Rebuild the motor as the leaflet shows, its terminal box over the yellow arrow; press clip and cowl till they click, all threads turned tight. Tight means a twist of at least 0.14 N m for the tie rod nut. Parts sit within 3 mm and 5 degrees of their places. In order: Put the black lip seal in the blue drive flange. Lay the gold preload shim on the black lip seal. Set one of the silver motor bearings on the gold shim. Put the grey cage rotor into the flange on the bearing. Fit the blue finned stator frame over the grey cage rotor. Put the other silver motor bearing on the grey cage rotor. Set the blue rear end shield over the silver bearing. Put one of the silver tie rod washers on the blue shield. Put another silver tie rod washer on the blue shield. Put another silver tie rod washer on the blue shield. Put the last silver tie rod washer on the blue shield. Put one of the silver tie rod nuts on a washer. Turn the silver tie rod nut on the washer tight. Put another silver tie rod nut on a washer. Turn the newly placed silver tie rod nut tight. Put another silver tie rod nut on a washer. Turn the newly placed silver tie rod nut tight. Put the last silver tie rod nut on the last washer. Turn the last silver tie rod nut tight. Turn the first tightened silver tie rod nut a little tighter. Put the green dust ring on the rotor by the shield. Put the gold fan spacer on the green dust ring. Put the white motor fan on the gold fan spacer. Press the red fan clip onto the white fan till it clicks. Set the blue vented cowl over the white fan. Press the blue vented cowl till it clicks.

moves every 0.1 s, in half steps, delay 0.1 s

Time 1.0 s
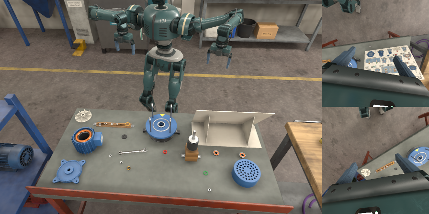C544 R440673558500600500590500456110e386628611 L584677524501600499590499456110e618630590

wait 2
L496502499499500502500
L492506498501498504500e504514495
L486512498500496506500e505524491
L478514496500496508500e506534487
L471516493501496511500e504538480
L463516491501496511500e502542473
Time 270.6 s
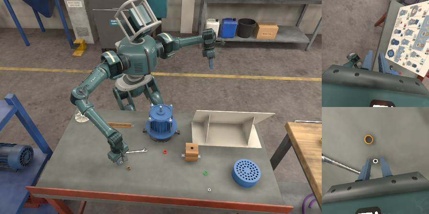C544 R439768411500600500436500424028e388680457 L579690536521596482495483402019e583674609

R500500500
R500498500500500500472
R500500500
hold
hold
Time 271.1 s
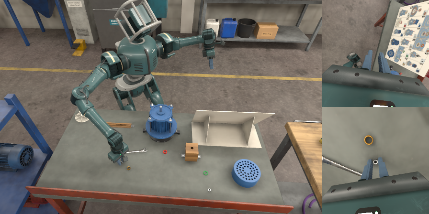C544 R439768411500600500436500423013e389680457 L579690536521596482495483402019e583674609

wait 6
R500502500
hold
hold
R500474500
R502442501500498500500
R513420506500488500500
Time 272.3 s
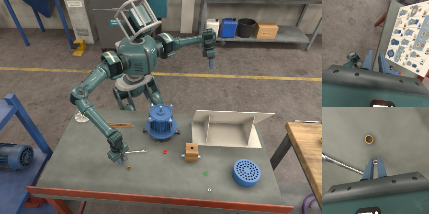C544 R439764411500600499436500423012e388680458 L579690536521596482495483402019e583674609

R528414517500474500500
R548422527500456500500
R565434536501440502500
R574446540501432502500e534472491
R579452544500428500500e538472490
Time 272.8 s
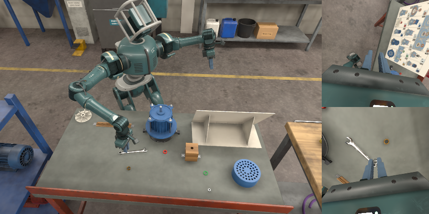C544 R451744418500600499470499405012e388672458 L579690536521596482495483402019e583674609

R581454545500426500500e545474490
R579456544502426501500
R579456544502426501500
R579454544500426500500
R579454544501426498500
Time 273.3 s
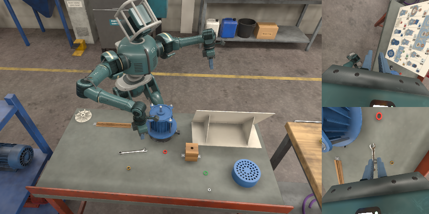C544 R472731430499600499540499408012e400666456 L579690536521596482495483402019e583674609

R579454542502426499500
R579456542500426500500
R581456545500426500500e569476506
R579454544500426500500
R577456543500426500500
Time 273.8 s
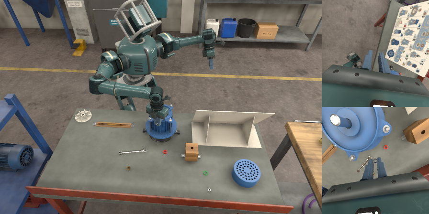C544 R494718443500600499590500457012e418660456 L579690536521596482495483402019e583674609

R570464539500432500500
R561476533500442500500
R541498523500462500500
R523516513500478500500
R511516505500490500500
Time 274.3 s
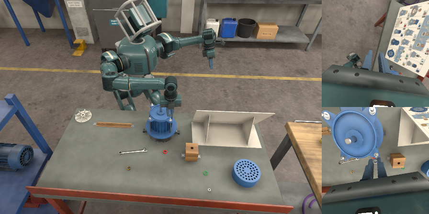C544 R510712453500600499600500508012e434658459 L579690536521596482495483402019e583674609

hold
hold
hold
hold
R497508497501500498500
R495516496
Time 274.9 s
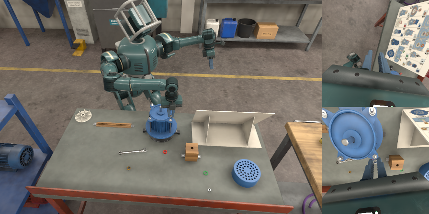C544 R511714453500600499599500511012e435659459 L579690536521596482495483402019e583674609

R495522496
R498522499
R500522500
R500520500500508500500
R501514498500546500500
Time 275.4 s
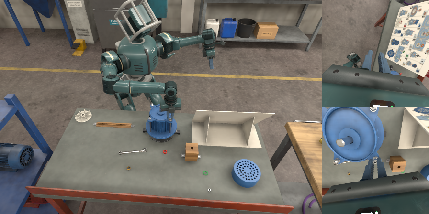C544 R510720452500600500599500510012e434662458 L579690536521596482495483402019e583674609

R501506498500586500500e503490503
R499504498500606500500
R499504498500608500500
R499504498500610500500e501486504
R499504498500610500500
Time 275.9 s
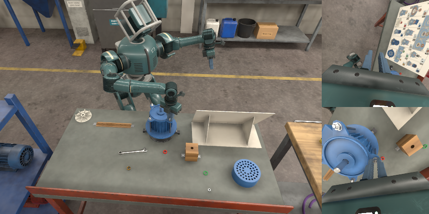C544 R510720453500600500574500432012e435660459 L579690536521596482495483402019e583674609

R499504498500608500500
R499504498500610500500
R498504499500610500500e502482507
R498504499500610500500
R498504499500610500500
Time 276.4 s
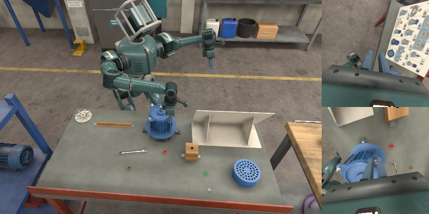C544 R510720452500600500480500402012e435656460 L579690536521596482495483402019e583674609

R498504499500610500500
R498504499500608500500e504482509
R498504499502610501500
R500504500502610501500
R500504500500610500500
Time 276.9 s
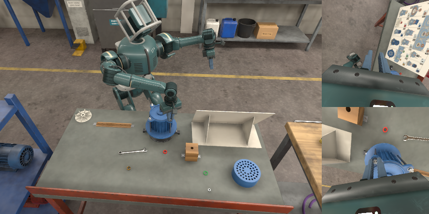C544 R510721452500600500405500468012e436652462 L579690536521596482495483402019e583674609

R500502500500608500500e507478512
R500502500500610500500
R500502500500608500500
R500502500502608501500e501496502
R500502500500608500500
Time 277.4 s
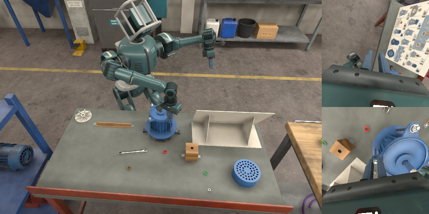C544 R510721452500600500423500564012e438647465 L579690536521596482495483402019e583674609

R500502500500602500500
R500502500500562500500
R500502500500520500500
hold
hold
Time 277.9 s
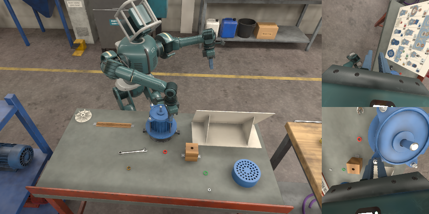C544 R510721452500600500473500596012e438645467 L579690536521596482495483402019e583674609

R500502500500500500510
R500502500500500500507
hold
hold
hold
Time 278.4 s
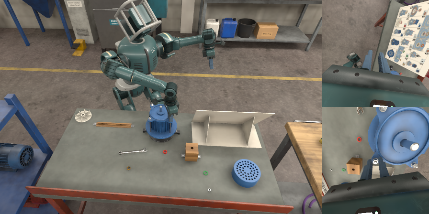C544 R510721452500600500473500596019e439645467 L579690536521596482495483402019e583674609

R501500498
R501500498500476500500
R500500500500432500500
R498500499500402500500
R498502499500396500500
R500500500500394500500
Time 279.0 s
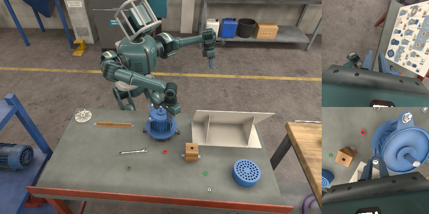C544 R510721452500600500427500569019e437647465 L579690536521596482495483402019e583674609

R500500500500394500500
R500500500500396500500
R500502500500396500500
R500500500499396502500e499510496
R500500500500394500500
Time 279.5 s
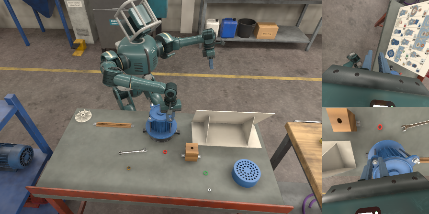C544 R510721452500600500403500476019e436653461 L579690536521596482495483402019e583674609

R500500500500392500500
R498502499500394500500
R500500500500396500500
R500500500500394500500
R500500500500394500500e499508498
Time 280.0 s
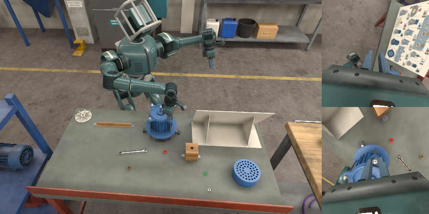C544 R510721452500600500469500405019e435657460 L579690536521596482495483402019e583674609

R500502500500396500500
R502500501500394500500
R500500500500394500500
R500500500500394500500
R500500500500394500500
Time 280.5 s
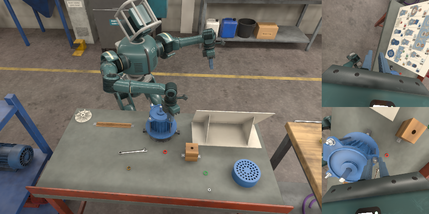C544 R510721452500600500564500423019e434661458 L579690536521596482495483402019e583674609

R501500498500394500500e501506498
R500500500500394500500
R500500500500394500500
R500502500499396502500
R500500500499394502500
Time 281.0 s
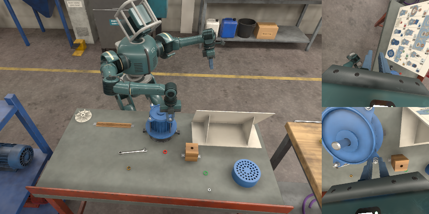C544 R510721452500600500599500513019e434664458 L579690536521596482495483402019e583674609

R500500500500394500500
R500500500500420500500
R500500500500462500500
hold
hold
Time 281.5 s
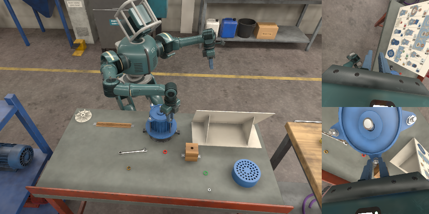C544 R510721452500600500570500572019e434666457 L579690536521596482495483402019e583674609

R500500500500500500497
hold
R500500500500500500484
hold
hold
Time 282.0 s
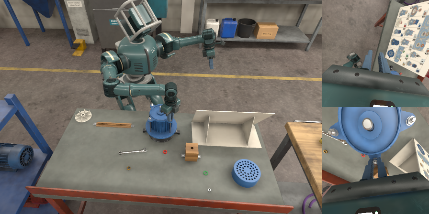C544 R510721452501600500569500572012e434666457 L579690536521596482495483402019e583674609

hold
R499500498500526500500e501490502
R499500498500570500500
R499500498500600500500
R499500498500608500500
R499500498500610500500
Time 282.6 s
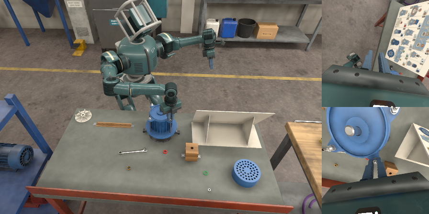C544 R510721452501600500593500536012e434665457 L579690536521596482495483402019e583674609

R499500498500612500500e499484504
R499500498500612500500
R499500498500610500500
R499500498500610500500
R499500498500610500500
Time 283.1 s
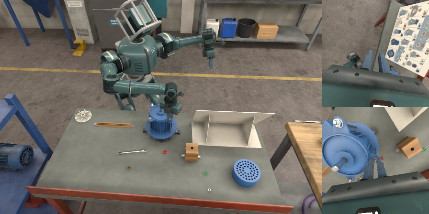C544 R510721452500600500579500438012e434662458 L579690536521596482495483402019e583674609

R499500498500608500500e500480506
R499500498500610500500
R499500498500612500500
R499500498500610500500
R499500498499610502500
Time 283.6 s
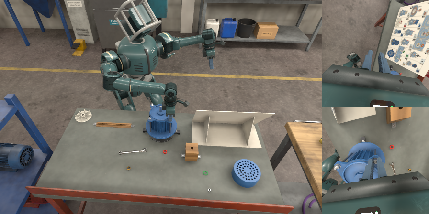C544 R510721452500600500497500400012e435658459 L579690536521596482495483402019e583674609

R499500498500612500500
R499500498500610500500
R499498498500608500500e505478510
R499498498500610500500
R499498498499612502500
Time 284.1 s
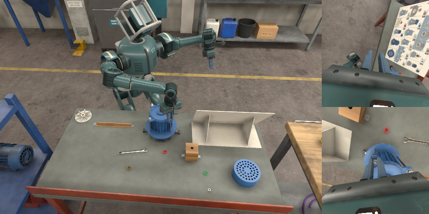C544 R510721453501600500408501461012e435654461 L579690536521596482495483402019e583674609

R499498498500610500500
R499498498500610500500
R499498498500610500500
R499498498500612500500
R499498498499612502500e510476515
